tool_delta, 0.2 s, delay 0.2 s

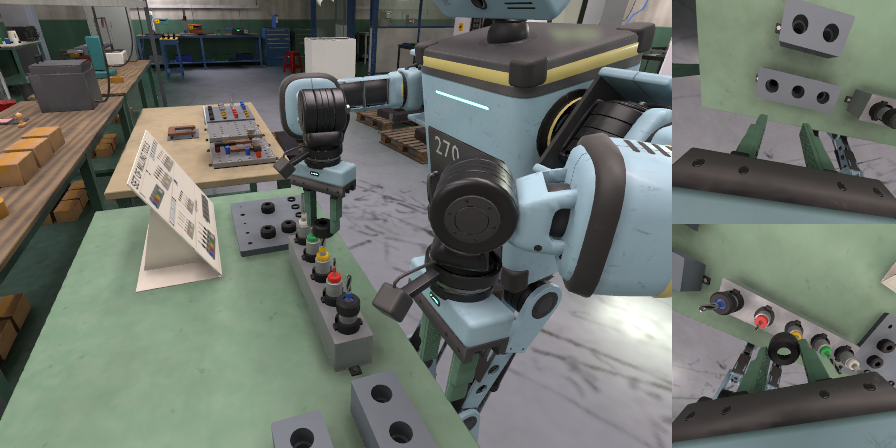R -22 353 649, 0 100 1, -85 0 53, 41. L 122 355 309, 0 100 0, -31 0 95, 46. Base. Camera 1413, 0 48 88, 100 -1 0

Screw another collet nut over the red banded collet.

R523459519500501466490 L500500500500500500500 B500500500
